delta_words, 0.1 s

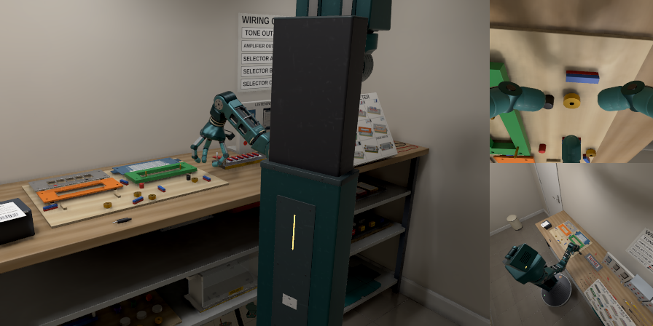R -137 435 1403, -25 94 -22, 24 -16 -96, 52, tips 0 -35 139, 30 17 140, -29 17 139. Base. Camera 503, 1 29 96, 100 -2 0

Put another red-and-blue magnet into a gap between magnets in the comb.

R left 8 down 13 near 26 tipnear 1 ccw 1 open 1i500500501m500500500 B500500500
